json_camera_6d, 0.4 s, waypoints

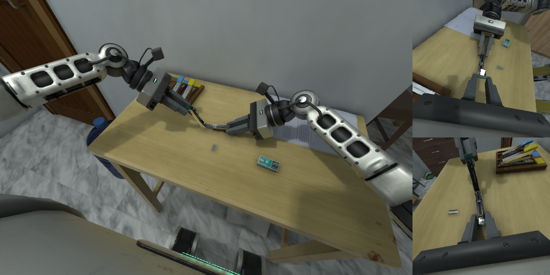R 78 -29 533, -81 24 54, 17 -78 60, 18. L -64 -87 498, 78 48 41, -17 78 -60, 19. Base. Head 18 52. Camera 419, 0 -61 -79
{"right": {"position": [0.078, -0.029, 0.533], "rotation": [-0.567, -0.577, -0.588, 0.168, -0.780, 0.603], "gripper": 0.018}, "left": {"position": [-0.064, -0.087, 0.498], "rotation": [0.605, -0.397, -0.691, -0.170, 0.783, -0.599], "gripper": 0.019}, "base": [0.000, 0.000, 0.000], "head": [0.306, 0.913]}

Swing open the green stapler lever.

{"right": {"position": [0.077, -0.029, 0.533], "rotation": [-0.567, -0.576, -0.589, 0.168, -0.781, 0.601], "gripper": 0.013}, "left": {"position": [-0.088, -0.065, 0.533], "rotation": [0.585, -0.411, -0.700, -0.169, 0.782, -0.600], "gripper": 0.018}, "base": [0.000, 0.000, 0.000], "head": [0.306, 0.913]}
